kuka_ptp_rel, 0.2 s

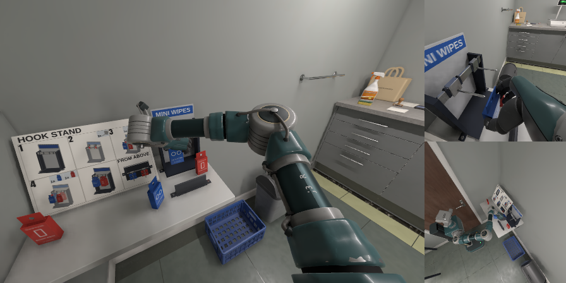R joints 109 24 -104 88 -120 102 -23, 669 -112 185, 58 4 -81, 7 -100 0, 51, tips 15 12 124, 21 79 125, 4 78 125, -13 72 121, -28 74 110. Torso joints 583. Base. Head -24 30. Camera 137 -39 509, 79 -35 -50, -41 -91 0

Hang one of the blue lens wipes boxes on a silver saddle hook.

PTP_REL {A1 -0.35, A2 -0.07, A3 -0.15, A4 -1.91, A5 -1.11, A6 -2.59, A7 -1.90}
GRIP(36.2)
